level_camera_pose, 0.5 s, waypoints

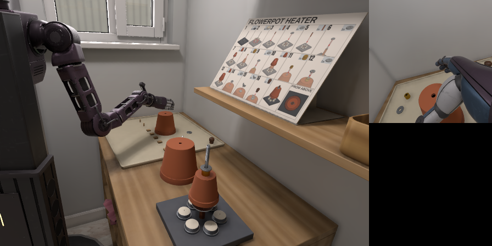R -114 357 1186, -10 49 86, 99 -1 12, 81, tips 13 -26 94, 18 105 94, 3 106 95, -10 106 91, -25 102 74. Base. Camera 1319, 2 37 93, 100 -5 0
R471589546490549586599499512081t500500500i500500500m500500500r500500500l500500500 B500500500

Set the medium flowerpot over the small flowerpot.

R478602550490550586599500511081t500499500m500499500
